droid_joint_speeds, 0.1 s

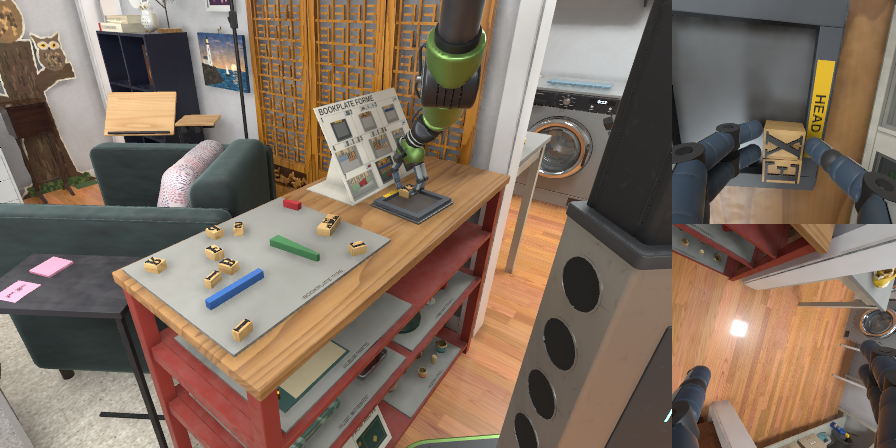R joints 18 -17 126 0 -110 0, 411 -330 200, 59 -19 -78, 75 -24 62, 126, tips 0 -75 146, 12 74 147, -12 74 147. L joints -16 29 43 -42 -54 -103, 642 127 36, 1 1 -100, 76 65 1, 37, tips 0 27 146, 12 -27 147, -12 -27 147. Torso joints 815. Base. Camera -462 428 527, 87 -7 -48, -8 -100 0

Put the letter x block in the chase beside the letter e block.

[0.00, 0.00, 0.00, 0.00, 0.00, 0.00, 0.00, 0.000, 0.000, 0.000, 0.000, 0.000, 0.000, 0.000, 0.000, 0.000, 0.00, 0.00, 0.00, 0.00, 0.00, 0.00, 0.66, 0.000, 0.000, 0.000, 0.000, 0.000, 0.000, 0.000, 0.000, 0.000, 0.000, 0.000, 0.000, 0.00]
